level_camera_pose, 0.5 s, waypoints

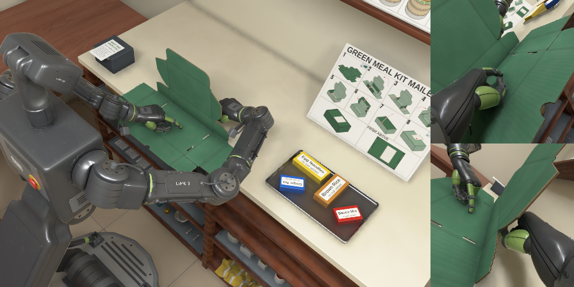R 64 1190 1123, -28 91 29, -63 -40 66, 0, tips 33 78 94, 29 109 121, 6 40 64, -10 37 59, -22 37 55. L -129 1247 1115, 35 93 8, -89 36 -27, 0, tips 33 -78 95, 29 -110 121, 5 -41 64, -10 -38 59, -22 -38 55. Base. Camera 2084, 3 76 65, 100 -5 0
R516797531472591529437460566000t500500500i500500500m500500500r500500500l500500500 L468812529535593508411536473000t500500500i500500500m500500500r500500500l500500500 B500500500

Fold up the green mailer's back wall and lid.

R532802525475588540452453574000t500500501m500500499r499500500l501500500 L467814528532594508409533473000i499515504
